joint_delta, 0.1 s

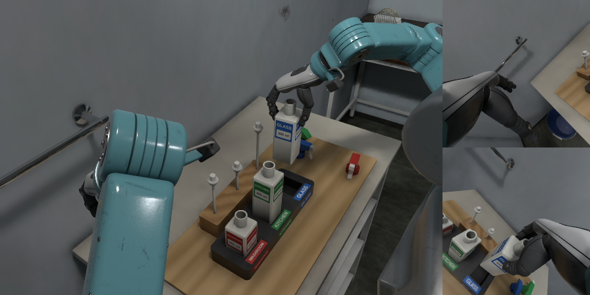R joints 123 47 -80 118 82 -88 62, 498 -156 280, 0 0 -100, 98 18 0, 46, tips 15 17 124, 21 78 125, 4 79 125. L joints 127 65 -69 110 89 -101 44, 476 317 358, 0 0 -100, -100 0 0, 96, tips 15 12 123, 21 -106 124, 4 -106 125. Torso joints 211. Base. Camera 135 484 764, 53 -58 -62, -76 -65 -4

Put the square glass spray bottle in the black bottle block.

R446538461563428529551485t502531491i500477495m500488497 L497502499503499502501500 T502
